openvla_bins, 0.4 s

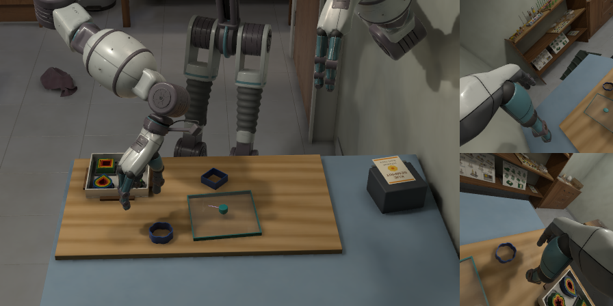R -219 106 1901, -1 81 59, -74 39 -55, 47, tips 21 12 153, 21 104 154, 9 55 93. L 212 -188 1636, -1 81 58, 27 -56 79, 119, tips 21 13 152, 30 -130 154, 6 -130 154. Base. Camera 2077, 1 -81 -58

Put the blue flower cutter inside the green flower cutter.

158 153 105 128 124 126 100 128 128 128 128 128 128 128 128 128 128 128 128 128 128 128 255 128 128 128 128 128 128 128 128 128 128 128 128
